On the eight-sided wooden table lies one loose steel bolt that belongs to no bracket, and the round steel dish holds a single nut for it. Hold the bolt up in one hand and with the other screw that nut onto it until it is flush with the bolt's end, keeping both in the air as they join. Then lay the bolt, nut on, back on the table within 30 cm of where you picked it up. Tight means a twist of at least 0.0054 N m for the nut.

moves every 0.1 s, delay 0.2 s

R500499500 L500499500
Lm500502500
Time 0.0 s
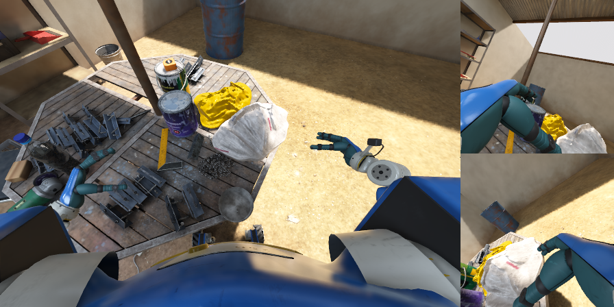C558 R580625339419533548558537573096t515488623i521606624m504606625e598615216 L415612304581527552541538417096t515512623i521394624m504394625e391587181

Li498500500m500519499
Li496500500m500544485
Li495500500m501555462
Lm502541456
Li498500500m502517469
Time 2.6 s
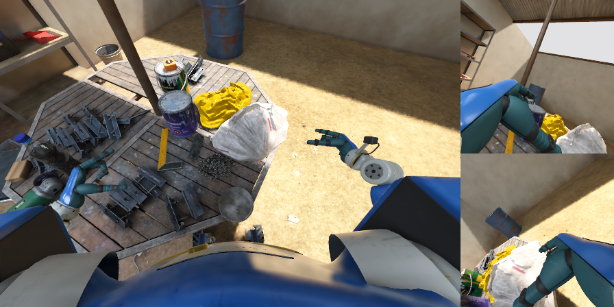C558 R576620344419525553559533574072t515488623i516605624m506544575e599615218 L415612304581527552541538417072t515512623i516395624m506456575e391587182

R472471513516502511500e503500508
R468467510518500513500e504500510
R464462505519499515500e505500511
R460458498520496518500e505499511
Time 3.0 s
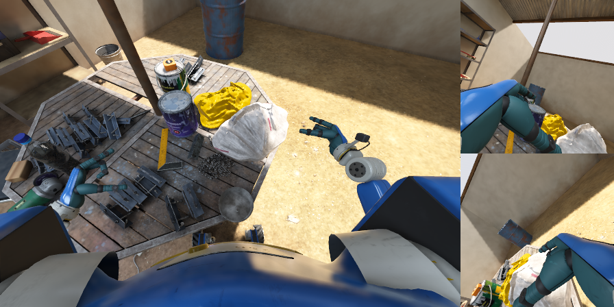C558 R567610350419505559558526577072t515488623i516605624m506544575e600615221 L415612304581527552541538417072t515512623i516395624m506456575e391587182

R457455490522493520500
R455454481523489522500e506498512
R454453471523485523500e508497513
R451449458526480521500e509497516
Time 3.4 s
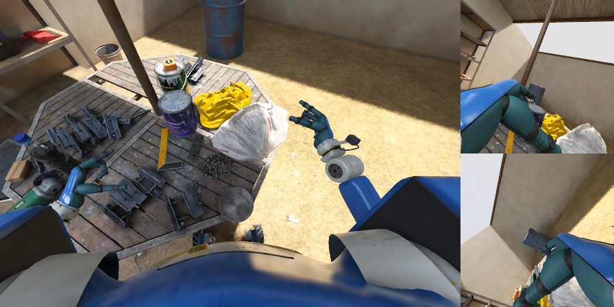C558 R551593348419470551548516586072t515488623i516605624m506544575e601615225 L415612304581527552541538417072t515512623i516395624m506456575e391587182

R447442444534477514500e508497521
R443437430542477503500e508497527
R444442418548478495500e508496531
R449456411550479491500e508495532
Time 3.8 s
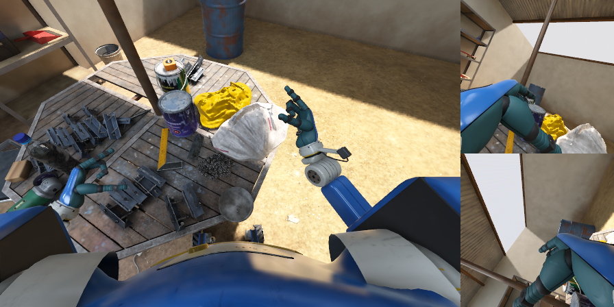C558 R532571330422439511523489597072t515488623i516606624m506544575e604614233 L415612304581527552541538417072t515512623i516395624m506456575e391587182

R454472408551478489500e507494536
R461488416549478487500e504493542
R466504428548478484500e502492550
R472517441547479481500e500489555
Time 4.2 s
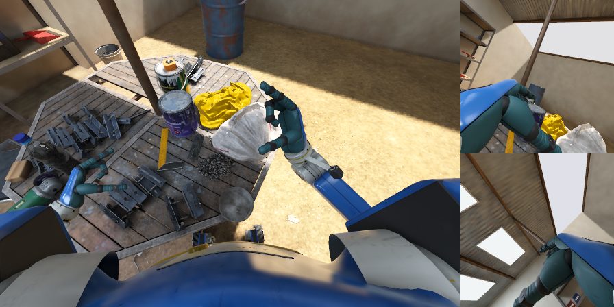C558 R512557294421460454493432573072t515488623i516606624m506544575e606613245 L415612304581527552541538417072t515512623i516395624m506456575e391587182

R478529454546481479500e498486555
R484538466544483478500e497484553
R489544477543485478500e496481550
R494546489541488477500e496480546
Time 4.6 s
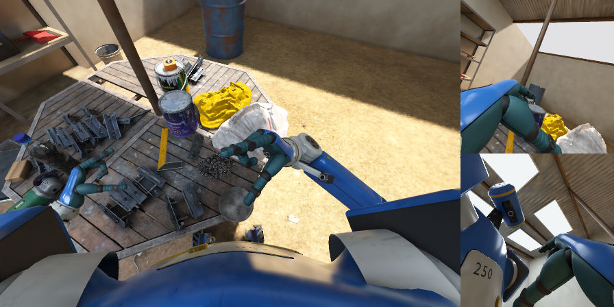C558 R502567271435516426459410516072t515488623i516606624m506544575e605608264 L415612304581527552541538417072t515512623i516395624m506456575e392587181

R499544500539491477500e495478542
R503542509536493478500e495478538
R505537517534495479500e495477535
R506532523530497480500e495478531
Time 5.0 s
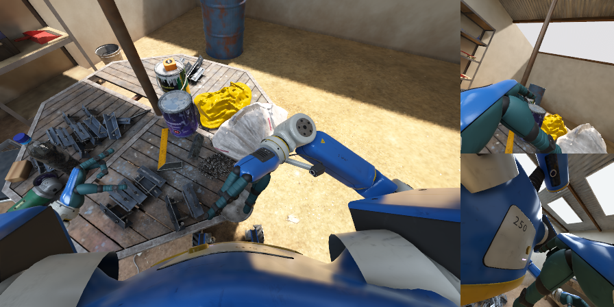C558 R501587268460569440436432465072t515488623i516606624m506544575e604600280 L415612304581527552541538417072t515512623i516395624m506456575e392587181

R507526526528499482500e495479527
R508520527525500484500e494481523
R508514526522501486500e497483519
R507510524519502489500e497485515
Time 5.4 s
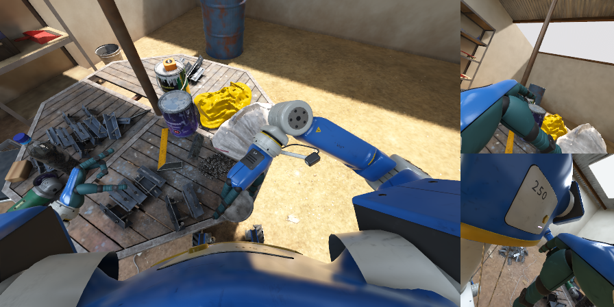C558 R504600278483594471425468442072t515488623i516606624m506544575e602593291 L415612304581527552541538417072t515512623i516395624m506456575e392587181

R506506521516502491500e498488512
R505503516512502493500e498491509
R504501512508501495500
R503500506505501498500
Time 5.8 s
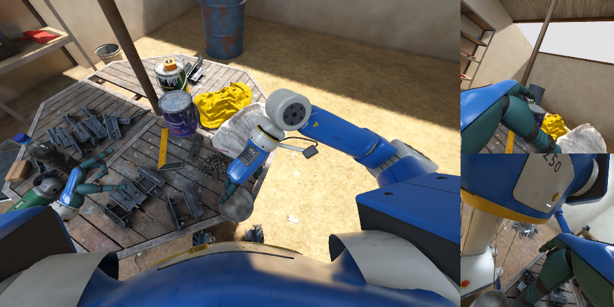C558 R507605288497600494421494440072t515488623i516606624m506544575e600588296 L415612304581527552541538417072t515512623i516395624m506456575e392587181

R502499502502500499500
R501499499
hold
hold
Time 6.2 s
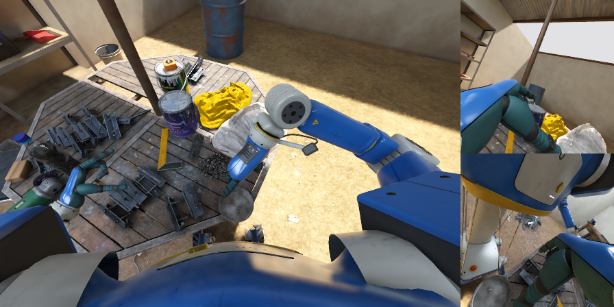C558 R508605291500600500420500440072t515488623i516606624m506544575e600587297 L415612304581527552541538417072t515512623i516395624m506456575e392587181

hold
hold
hold
R501498498
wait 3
R501499499 L501499499
R501504499e501505499 L501503499e500505500
R501511499e501513499 L501511499e500512500
R501519499e501520499 L501519499e500520500
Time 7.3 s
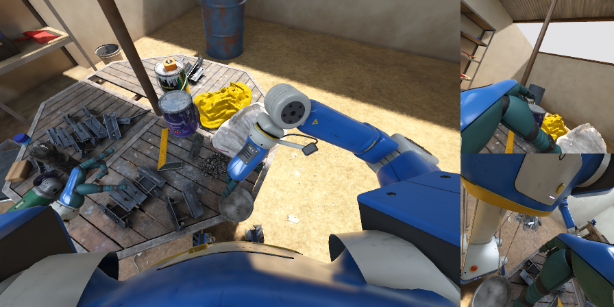C558 R508605291500600500420500440072t515488623i516606624m506544575e600587297 L415613304581527552541538417072t515512623i516395624m506456575e392588181

R501525499e501525498 L501525499e501525500
R501526499e501525498 L500526499e501526500
R501526499e501525498 L500525499e501525500
R501522499e500523499 L500522499e500523500
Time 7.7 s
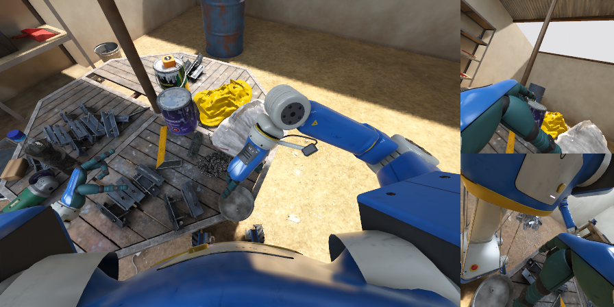C558 R508606291500600500420500440072t515488623i516606624m506544575e600587296 L415613304581527552541538417072t515512623i516395624m506456575e392588181

R501520499e500522500 L501520499e500522500
R500519499e500521501 L501519499e499521500
R500521499e500522500 L501520499e500522500
R501521499e500522500 L501520499e500522500
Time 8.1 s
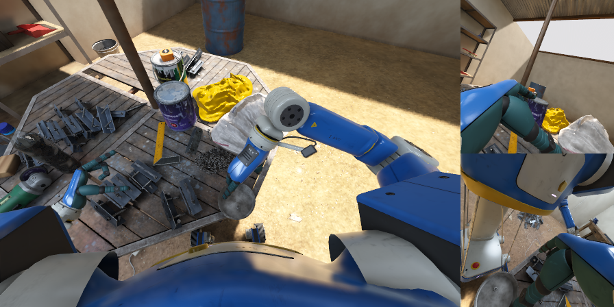C558 R509607291500600500420500440072t515488623i516606624m506544575e601588296 L415614304581527552541538417072t515512623i516395624m506456575e392588182

R501520499e500522500 L501520499e500522500
R501520499e500522500 L500519499e499522500
R500518499e500521502 L500517499e499521499
R500511499e499516503 L500511499e498515499
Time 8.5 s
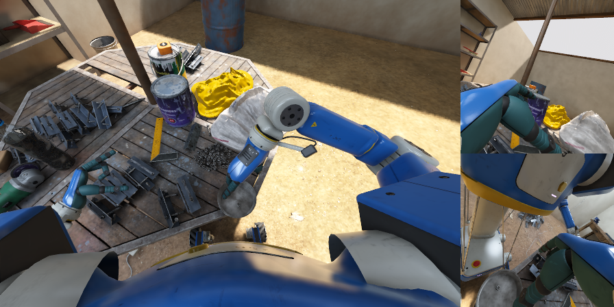C558 R508607291500600500420500440072t515488623i516606624m506544575e601589296 L415614304581527552541538417072t515512623i516395624m506456575e392589182

hold
hold
R501499499
hold
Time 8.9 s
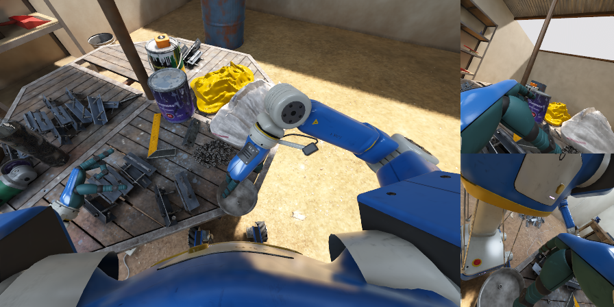C558 R508605290500600500420500440072t515488623i516606624m506544575e600587297 L415612304581527552541538417072t515512623i516395624m506456575e392587181

L501499500
Rt500504501i500496501 L502498501t500496501i500504501
R501500499t500512501i500489501 L505496506501502503500t500488501i500511501
R501501499t500512501i500487501 L509494512502505507500t500488501i500513501
